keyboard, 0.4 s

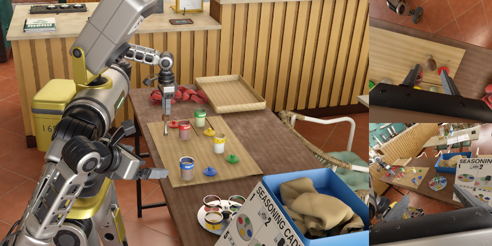R -84 579 930, 55 48 68, 73 12 -67, 110. L -63 816 1721, 0 100 -1, -26 1 97, 52. Base. Camera 949, 1 46 89, 100 -2 0

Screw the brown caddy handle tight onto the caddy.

L> a1 f2 q4
